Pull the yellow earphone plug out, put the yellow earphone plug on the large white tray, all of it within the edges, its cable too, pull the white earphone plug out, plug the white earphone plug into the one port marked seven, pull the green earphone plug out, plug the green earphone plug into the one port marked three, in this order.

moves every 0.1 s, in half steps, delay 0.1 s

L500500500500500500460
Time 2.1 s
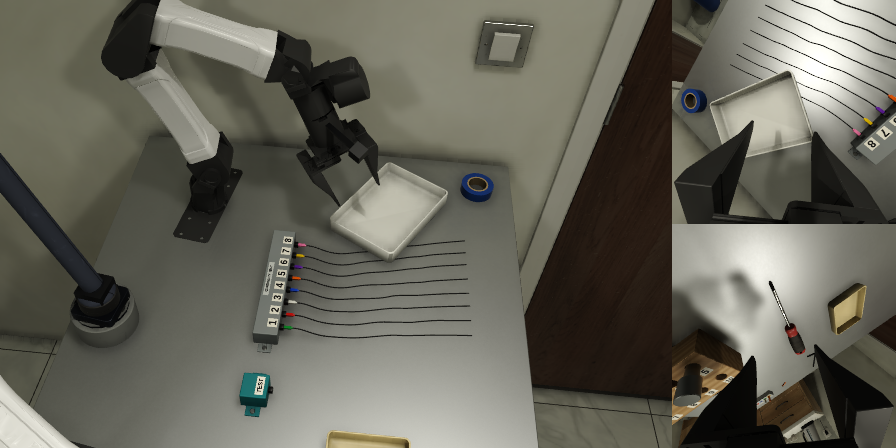C548 R479707304546587518528466590075 L518710459535592486413527458075

L498500498502506500460
L496498496508514497460
L491498495516526495470
L487496489521542492500
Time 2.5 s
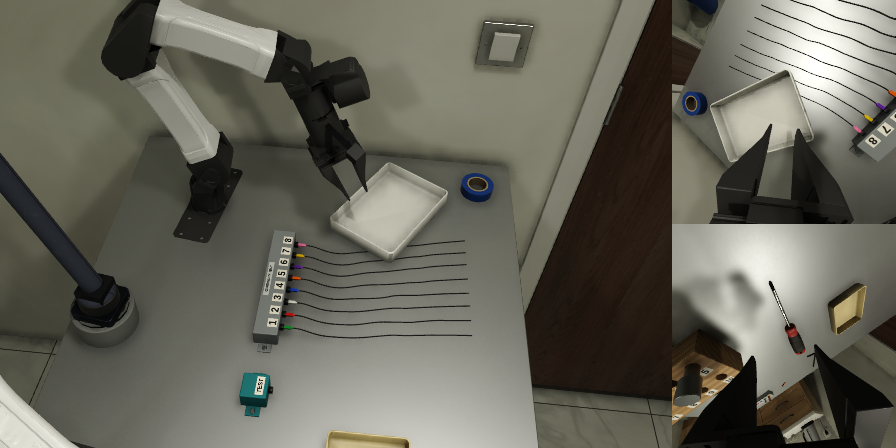C548 R479707304546587518528466590075 L517711458535593487411530466018

L480496482529558489500
L478496480535572487500
L478498478541578484500
L480498480541580484500
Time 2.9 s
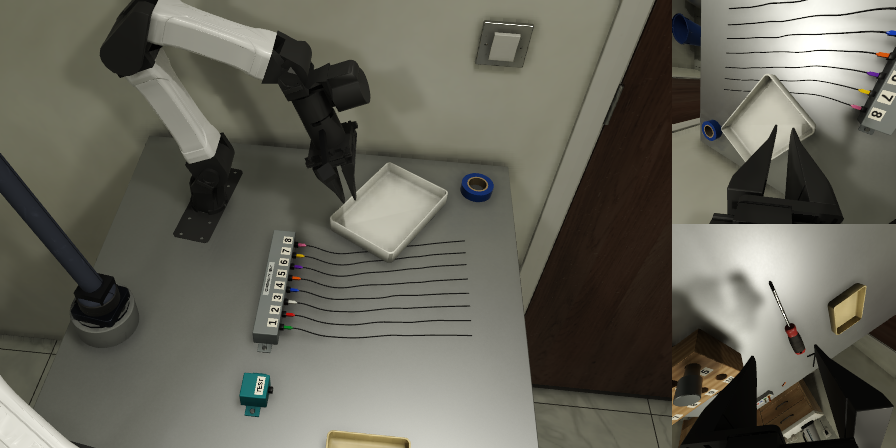C548 R479707305546587518528466590075 L513711455538592491409538513018

L478502478541580484500
L474506478543582484500
L472508479543580482500
L472510477543580482500
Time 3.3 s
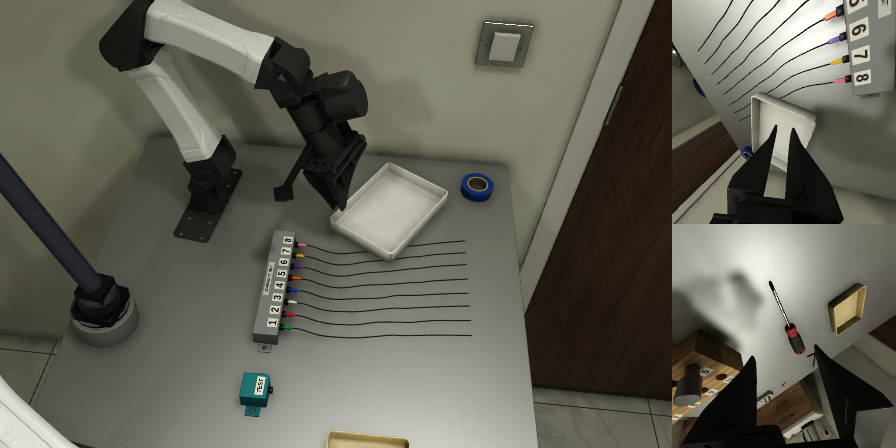C548 R479707305546587518528466590075 L509712451543590495434535566018

L472516475543580482500
L469520473545580482500
L465526471543574482500
L459532466541568482500
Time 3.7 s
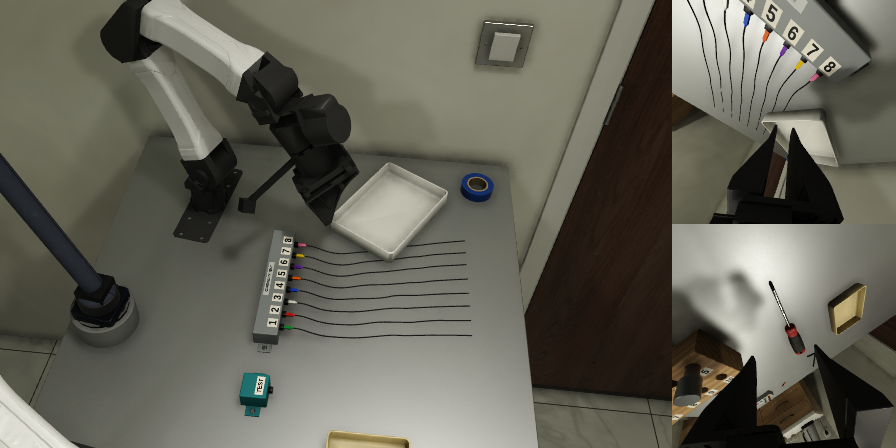C548 R479707304546587518528466590075 L503715445551586495480517596018

L459536466533556485500
L463534471523536492500
L474528480514520495500
L483520488508510497500
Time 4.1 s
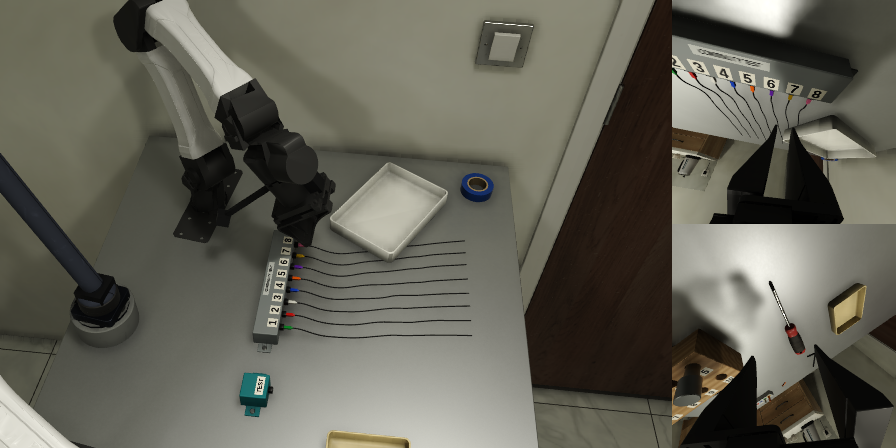C548 R479707304546587518528466590075 L497721440555583494508501600018

L489512495
L496506498502502500500
hold
hold
L498504500
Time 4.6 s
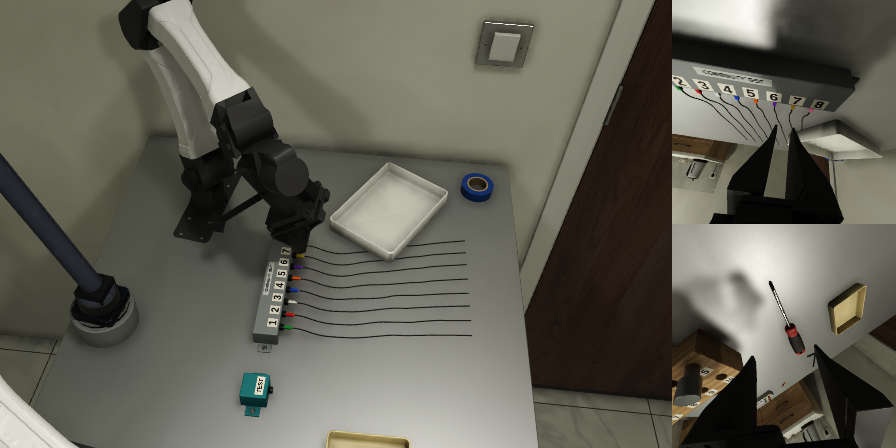C548 R479707304546587518528466590075 L495722439556583494510500599018

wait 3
L501508506502496502500
L503514510502492502500
L501526512502490502500
L503532514502490502500
L501532510
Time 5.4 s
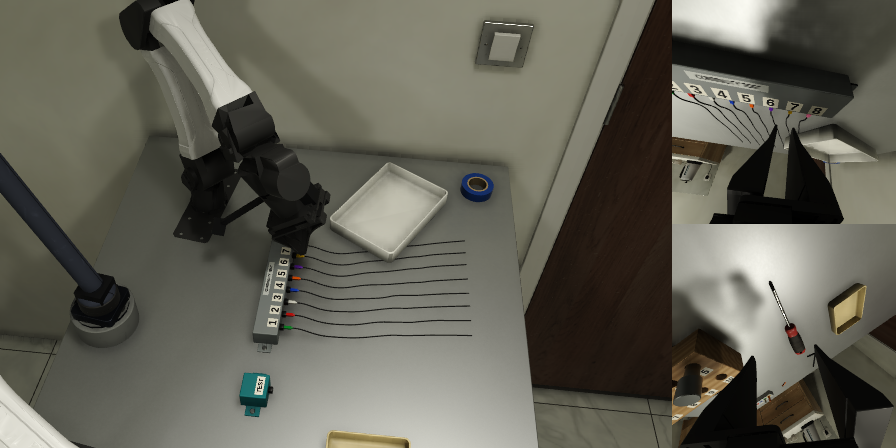C548 R479707304546587518528466590075 L496725440555584498505499600018

L500528504
L498520500
L496516502
L496510502
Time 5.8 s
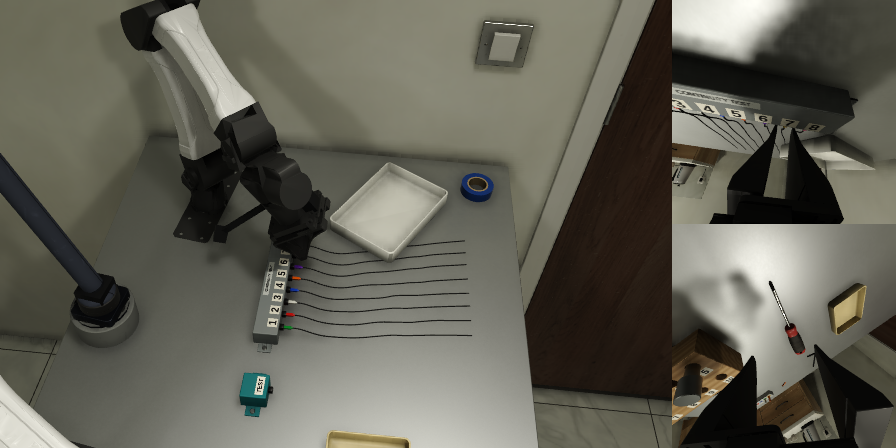C548 R479707305546587518528466590075 L495729441555584498504499600018

L496510502
hold
hold
L500502500
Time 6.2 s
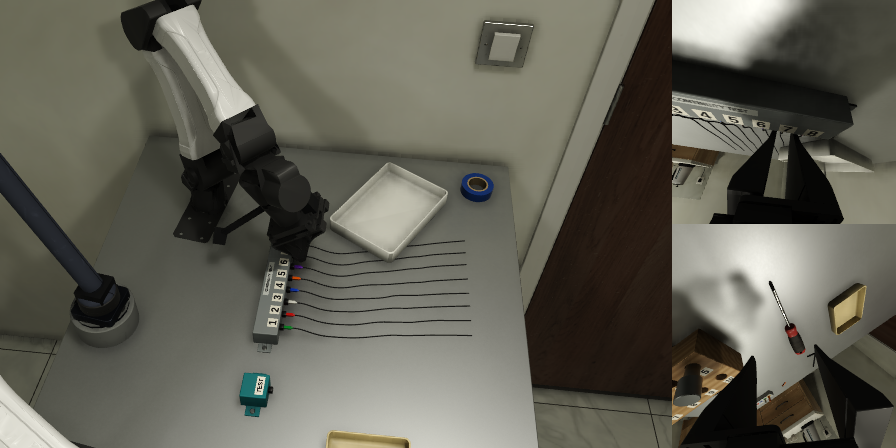C548 R479707304546587518528466590075 L495730441555584499504499600018

hold
hold
L500502500500500500482
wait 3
L514492495497498492500
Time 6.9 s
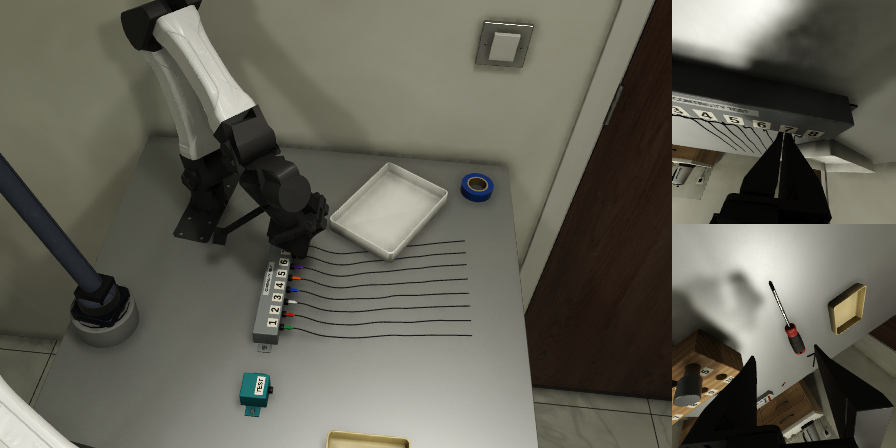C548 R479707305546587518528466590075 L496730441555583498504500600004

L537476485492494481500
L560460474487492469500
L581442464482488457500
L595430461479486452500
L607422458477484448500
L605422462479486452500
L592428471485490467500
L553446485495498488500
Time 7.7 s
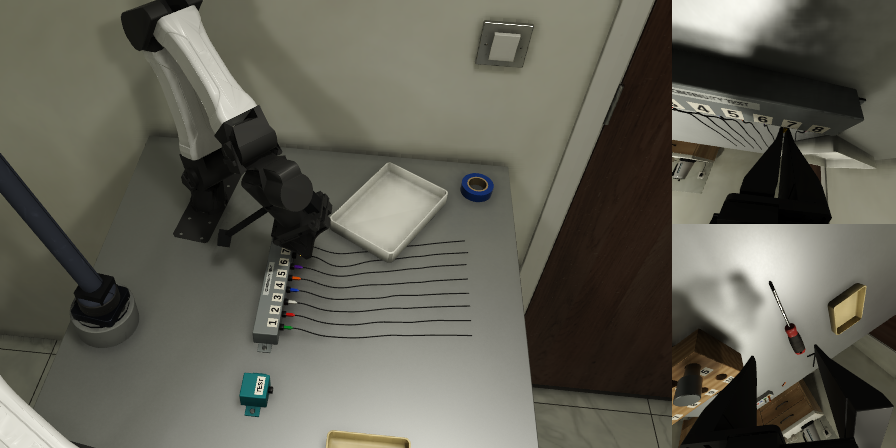C548 R479707304546587518528466590075 L502726439563578497501503600004

L518472504505504506500
L499486514510506517500
L496488516510506521500
L505466512507506515500
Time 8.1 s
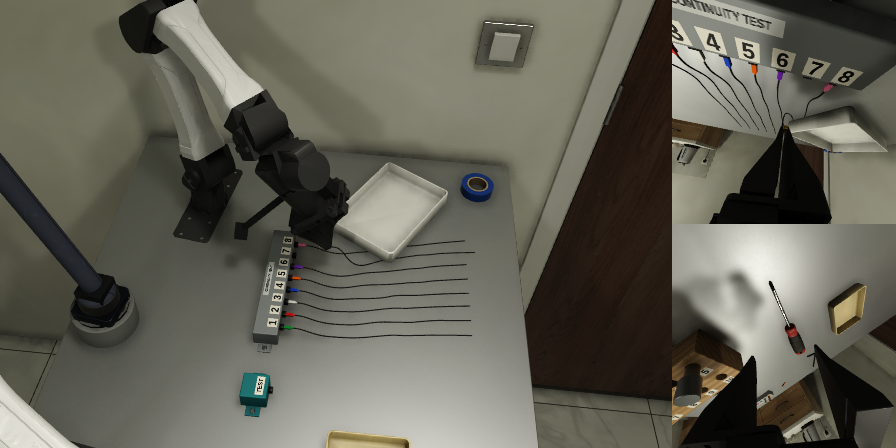C548 R479707304546587518528466590075 L506720439559581498503501600004

L520432504503506506500
L532400501498504496500
L538386502497504494500
L535384511499504494500
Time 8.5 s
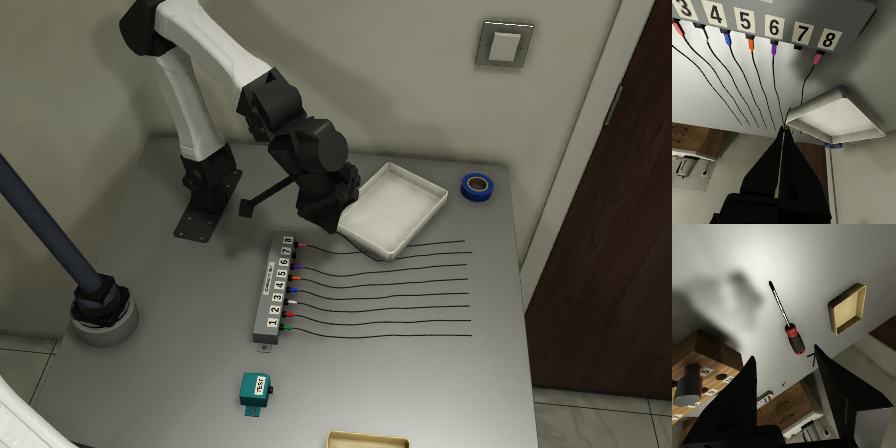C548 R479707304546587518528466590075 L509707440556582497506500600004

L530378517500504496500
L520376524499502494500
L515374527
L509374529500500496500
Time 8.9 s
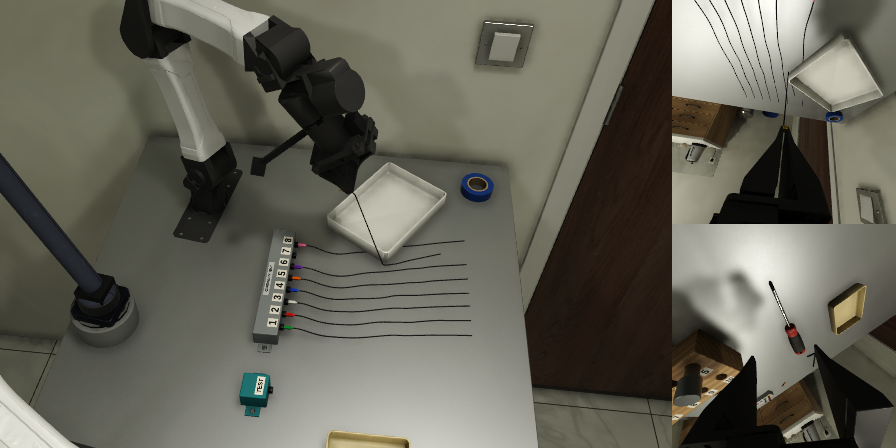C548 R479707304546587518528466590075 L514685443559581496508500600004

L507374531500498496500
L508382539500498496500
L511398553500498496500
L514422569
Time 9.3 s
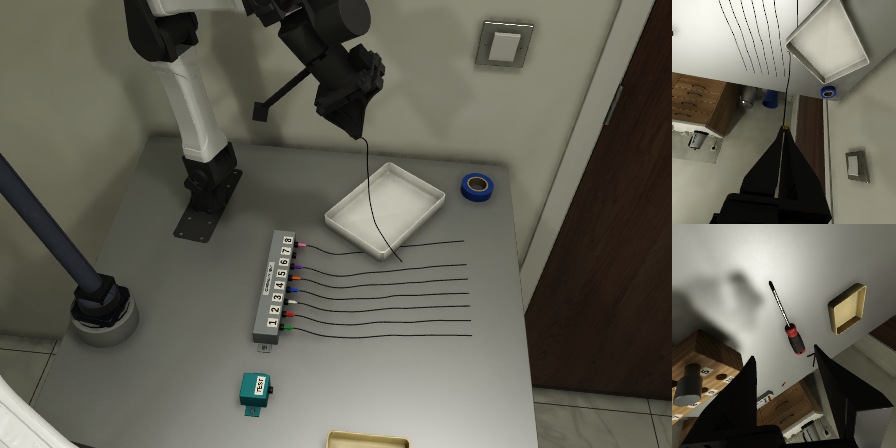C548 R479707304546587518528466590075 L516662450562579496507500600004

L513448579498500498500
L515470577498500498500
L518486565
L518492546500502498500
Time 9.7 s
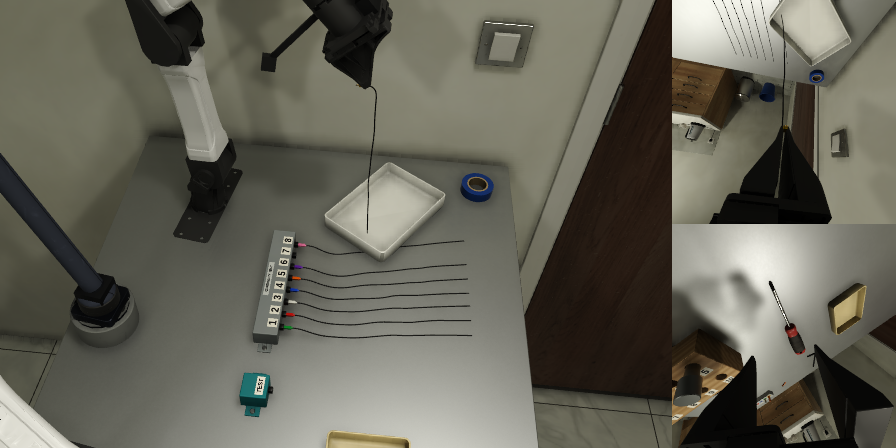C548 R479707304546587518528466590075 L519653464563578496506501600004

L513496533
L508496519
hold
hold
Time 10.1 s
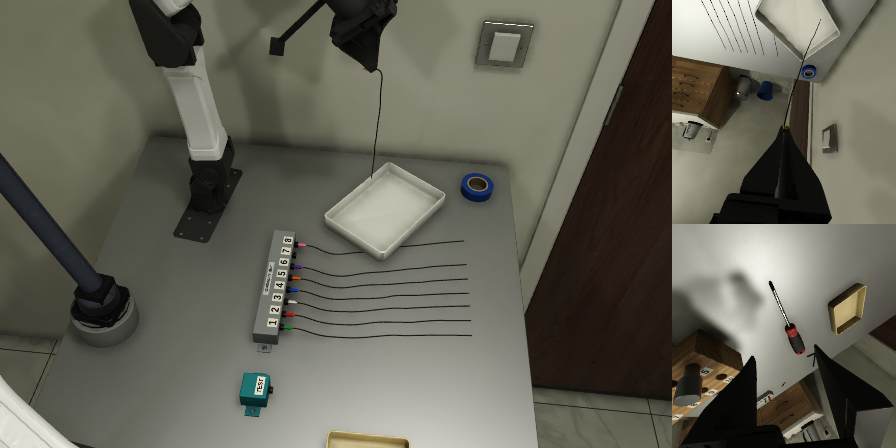C548 R479707304546587518528466590075 L521652469563577495506501600004

hold
hold
hold
hold
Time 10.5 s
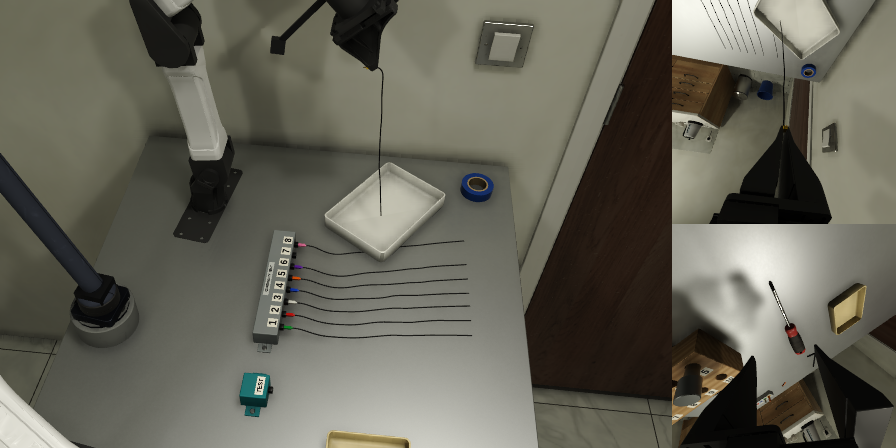C548 R479707304546587518528466590075 L521652469563577496506501600004

hold
hold
hold
hold
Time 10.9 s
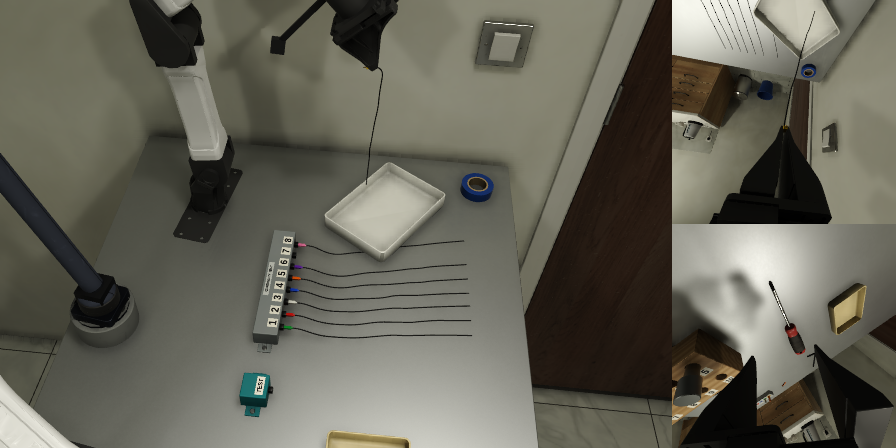C548 R479707304546587518528466590075 L521652469563577496506501600004

hold
hold
hold
hold
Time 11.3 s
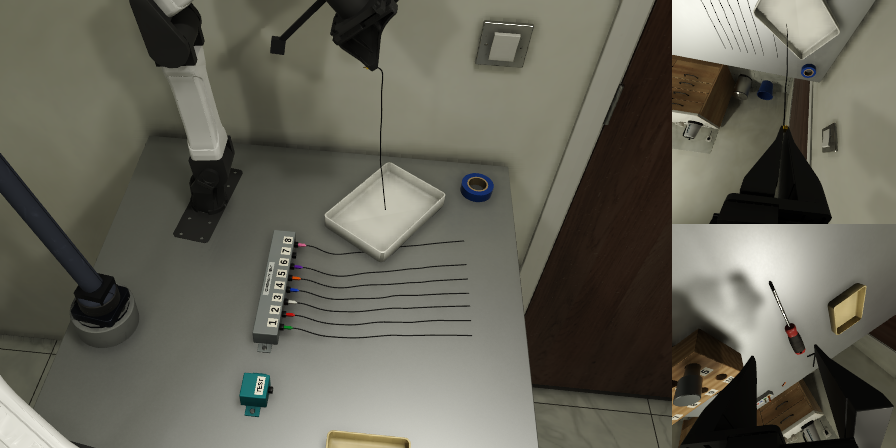C548 R479707304546587518528466590075 L521652469563577496506501600004

hold
hold
hold
hold
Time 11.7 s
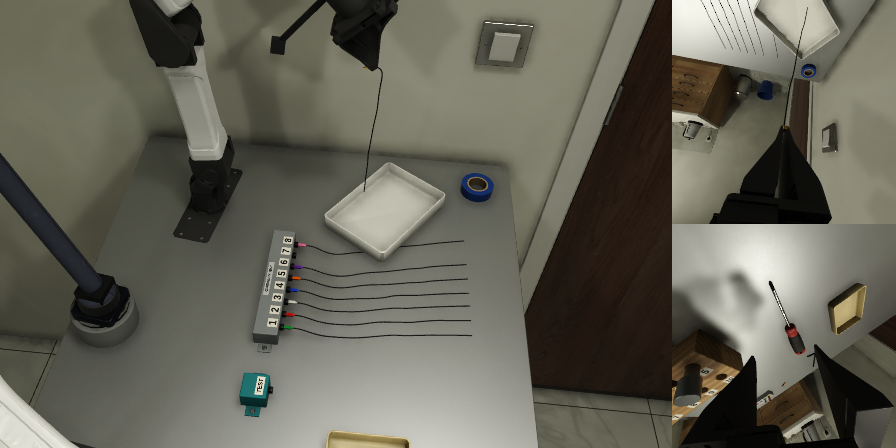C548 R479707304546587518528466590075 L521652469563577496506501600004

hold
hold
hold
hold
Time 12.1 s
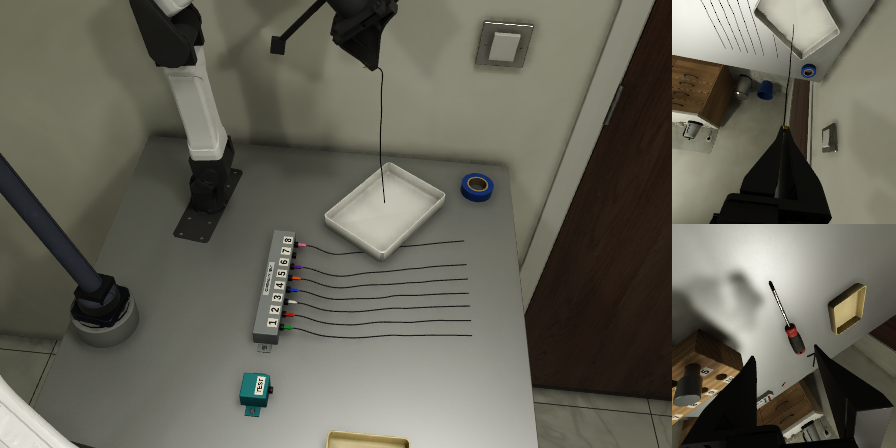C548 R479707304546587518528466590075 L521652469563577496506501600004

hold
hold
hold
hold
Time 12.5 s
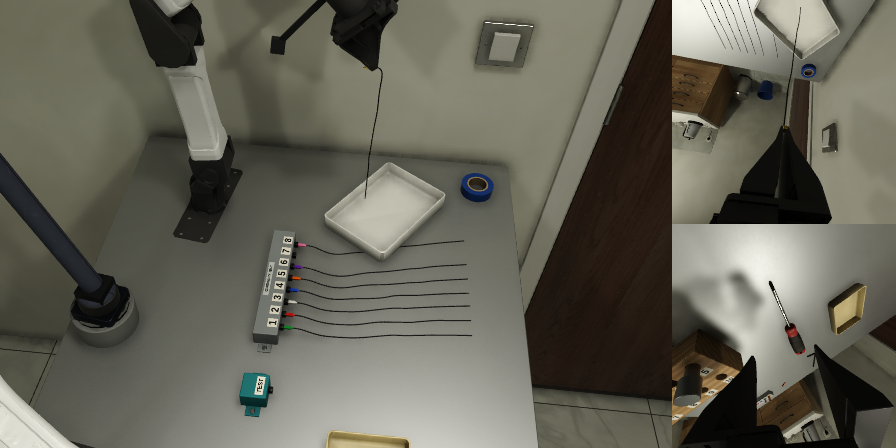C548 R479707304546587518528466590075 L521652469563577496506501600004

hold
hold
hold
hold
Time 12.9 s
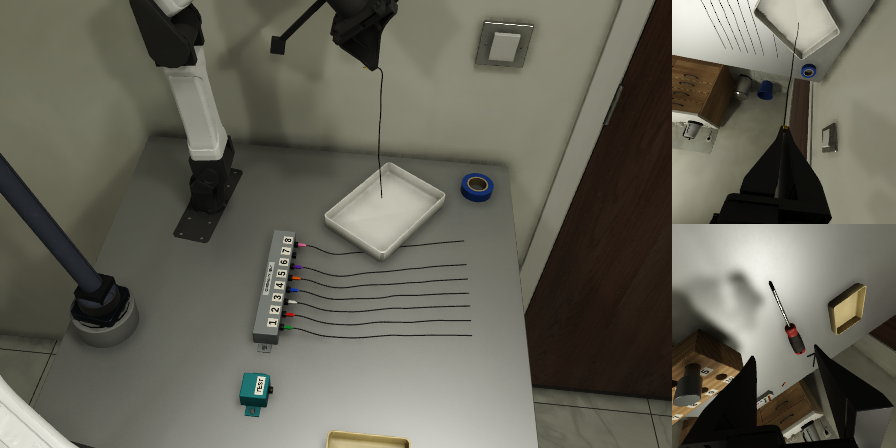C548 R479707304546587518528466590075 L521652469563577496506501600004

hold
hold
hold
hold
